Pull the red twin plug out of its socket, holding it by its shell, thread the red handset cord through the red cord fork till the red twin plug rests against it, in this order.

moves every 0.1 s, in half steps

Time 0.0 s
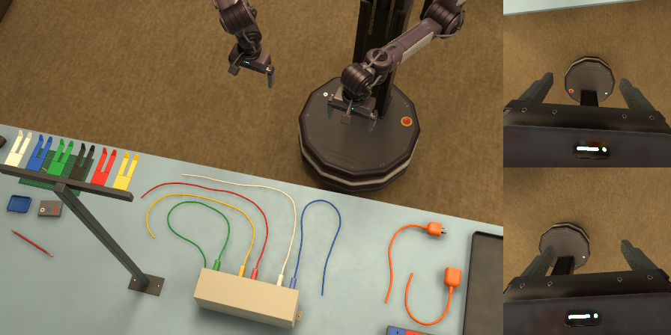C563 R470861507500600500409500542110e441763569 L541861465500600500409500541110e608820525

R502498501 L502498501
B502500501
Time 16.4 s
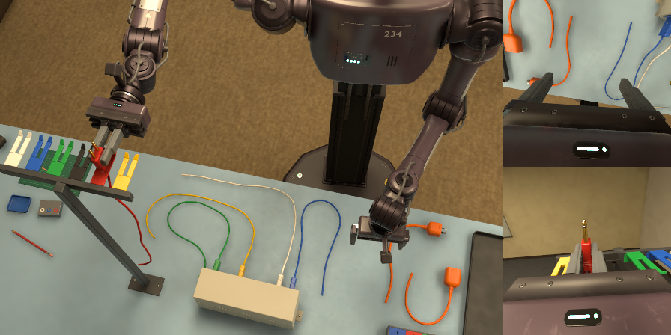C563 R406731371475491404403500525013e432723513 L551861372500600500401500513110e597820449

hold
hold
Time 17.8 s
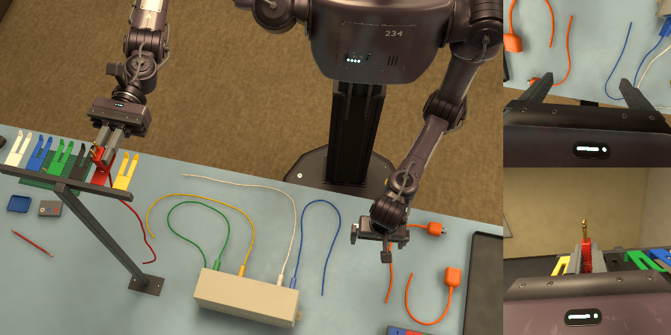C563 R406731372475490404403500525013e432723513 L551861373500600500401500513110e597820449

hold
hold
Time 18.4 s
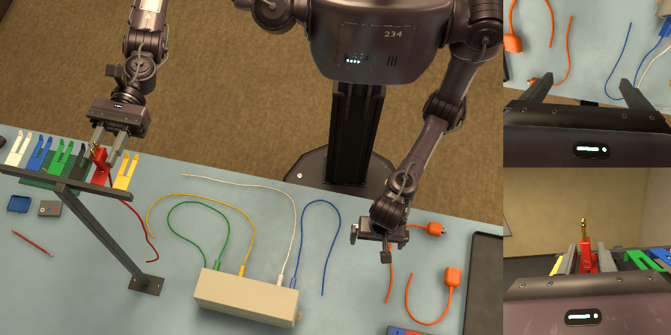C563 R406731371475491404403500525033e432723513 L551861372500600500401500513110e597820449

R511492531
R516492553500500500517
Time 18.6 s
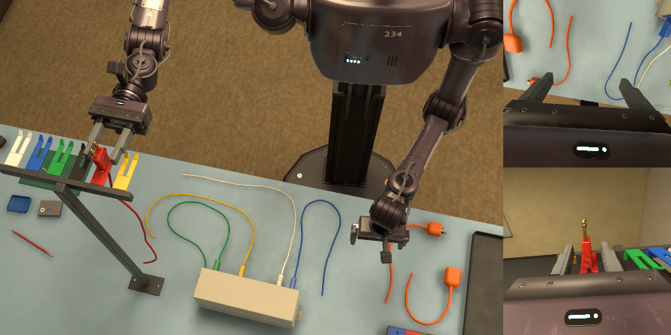C563 R407731374475491404403500525044e434722515 L551861372500600500401500513110e597820449

R524492579
R526492585500500500519
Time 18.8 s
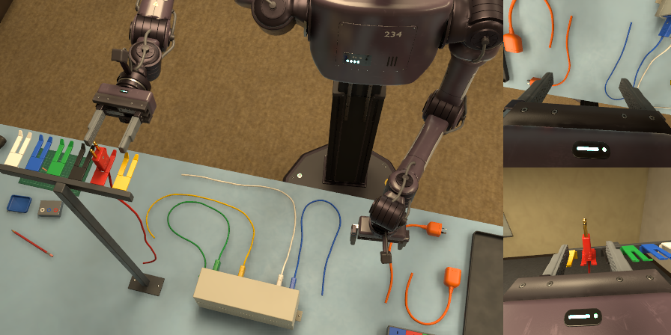C563 R409730382475491404403500525061e441719522 L551861372500600500401500513110e597820449

R522494566
R516498546e538506533
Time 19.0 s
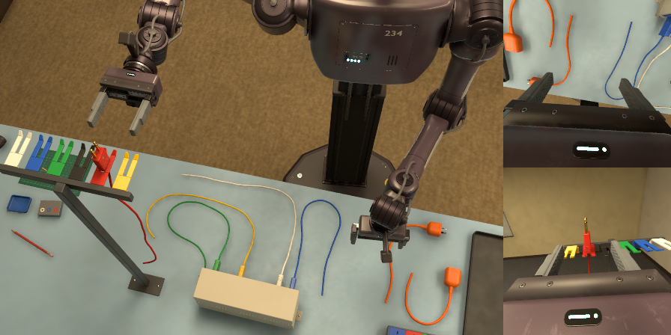C563 R411730390474491404403500526077e448718528 L551860373500600500401500513110e597820449

R510500537e531524534
R507500538e527566543
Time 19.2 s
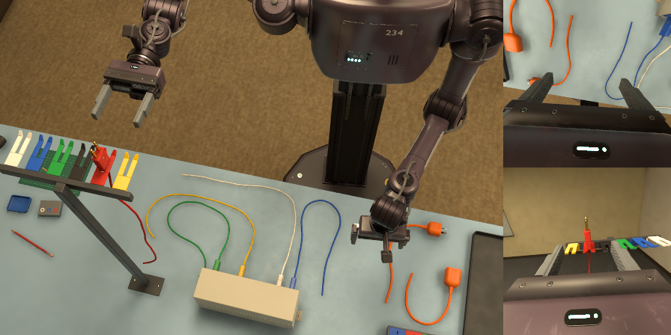C563 R412730393474491404403500526077e452721532 L551860373500600500401500513110e597820449

R510498537e518606542
R509496531e506624528
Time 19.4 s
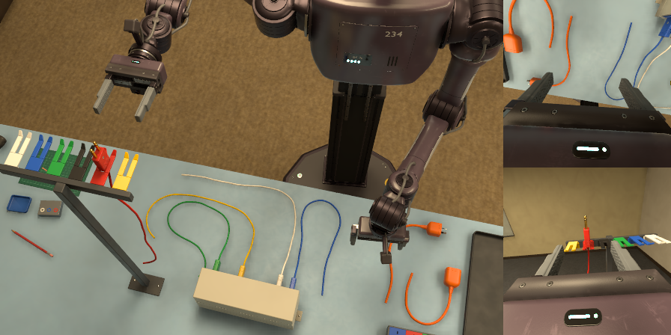C563 R412730396475491404403500525077e454732537 L551861372500600500401500513110e597820449

R509496523e500622512 Le498498499
R507498519e496628495
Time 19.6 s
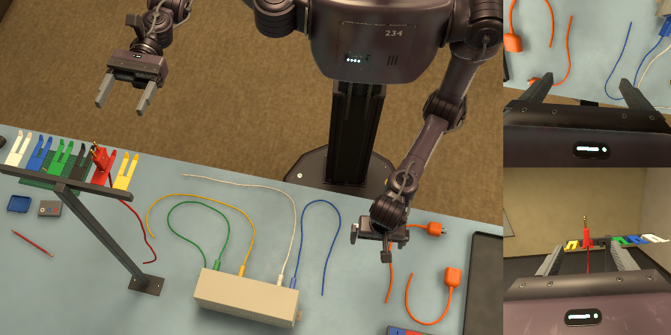C563 R413730400475491404403501525077e454746539 L551860373500600500401500513110e597820449

R506500516e493644477
R509498515e492650457
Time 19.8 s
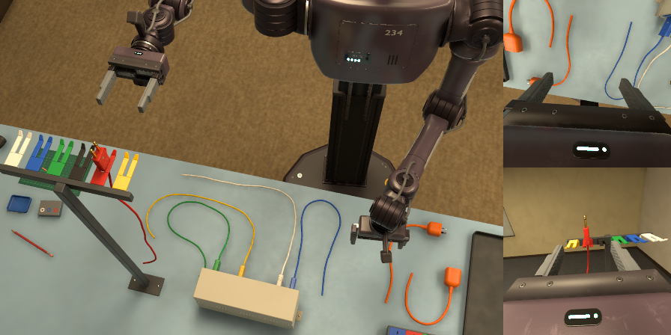C563 R414730402475491404403500525077e454762537 L551861373500600500401500512110e597820449

R510498511e493604458
Re496540481
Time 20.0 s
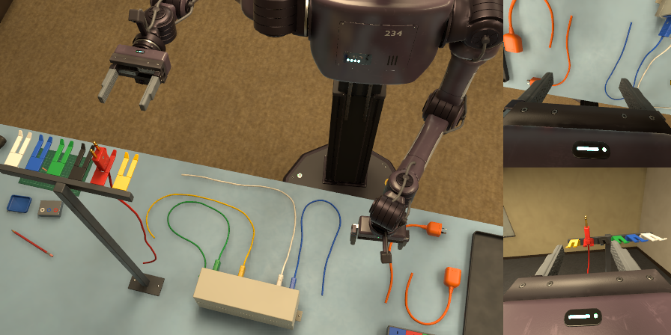C563 R414730403475491404403500525077e453774532 L551860372500600500401500512110e597820449

hold
hold
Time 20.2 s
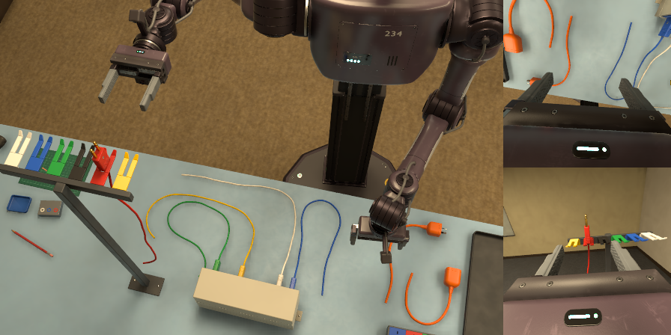C563 R414730403475491404403500525077e453775531 L551861372500600500401500513110e597820449

hold
hold
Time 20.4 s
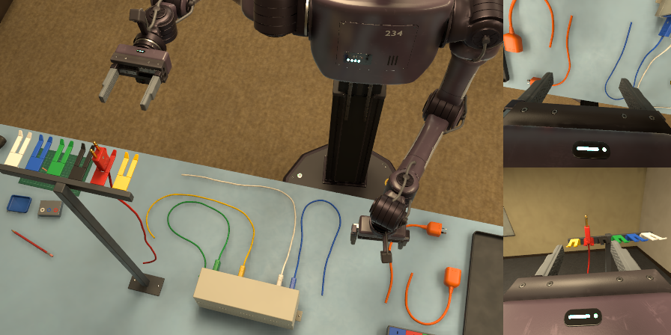C563 R414730403475491404403500525077e453775531 L551861373500600500401500513110e597820449

hold
R501496503
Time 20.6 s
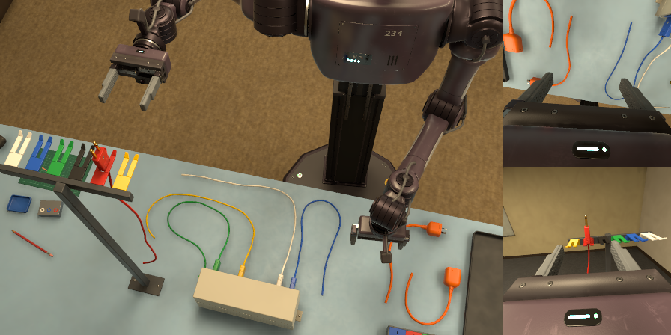C563 R414730403475491404403500525077e453775531 L551861372500600500401500513110e597820449

hold
hold
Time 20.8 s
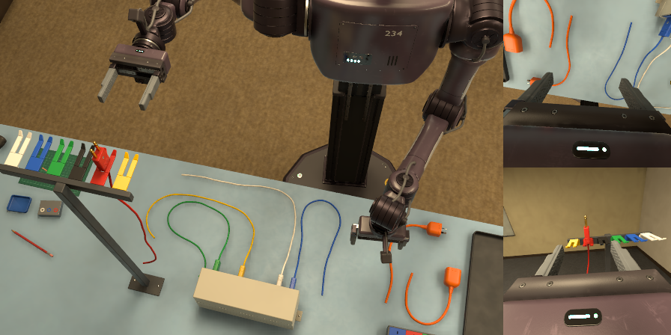C563 R414730403475491404403500525077e453775531 L551861372500600500401500513110e597820449

hold
hold
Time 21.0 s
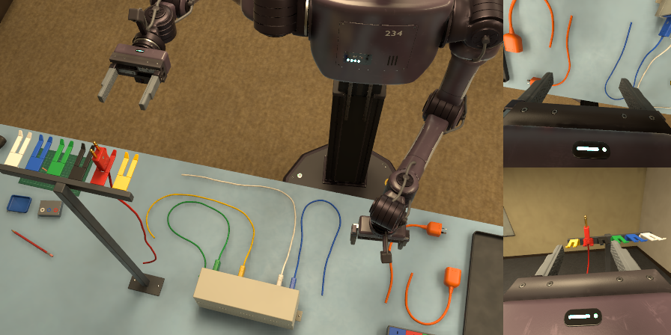C563 R414730403475491404403500525077e453775531 L551860372500600500401500513110e597820449

hold
hold
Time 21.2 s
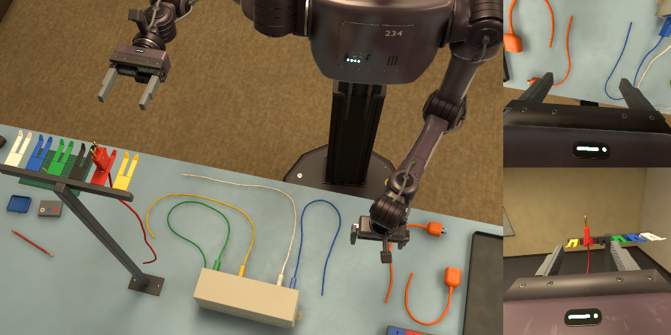C563 R414730403475491404403500525077e453775531 L551861372500600500401500513110e597820449

hold
hold
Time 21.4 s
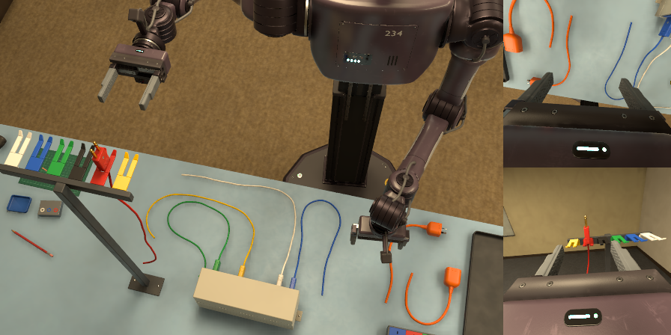C563 R414730403475491404403500525077e453775531 L551861372500600500401500513110e597820449

done
